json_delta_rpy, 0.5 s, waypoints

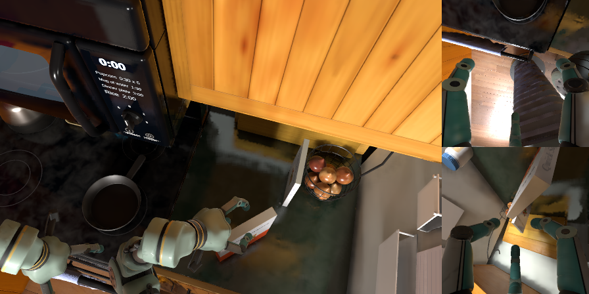R 338 -446 301, 0 -71 -70, 100 -2 2, 61, tips 0 -38 147, 33 19 147, -33 19 147. L 451 -43 256, 0 0 -100, 0 -100 0, 142, tips 0 82 147, 71 -41 147, -71 -41 147. Camera 186 -301 1089, 39 -23 -89, -48 -88 1

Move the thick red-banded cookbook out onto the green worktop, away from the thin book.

{"right": {"position": {"x": -0.2, "y": 1.6, "z": 4.2}, "rotation": {"roll": 0.0, "pitch": 0.1, "yaw": 0.0}, "thumb": {"thumb_x": 0.0, "thumb_y": -0.2, "thumb_z": 0.0}, "index": {"index_x": 0.4, "index_y": 0.1, "index_z": 0.1}, "middle": {"middle_x": 0.7, "middle_y": -0.2, "middle_z": 0.0}}, "left": {"position": {"x": -0.1, "y": -0.2, "z": 0.0}, "rotation": {"roll": 0.0, "pitch": -0.1, "yaw": 0.0}}}
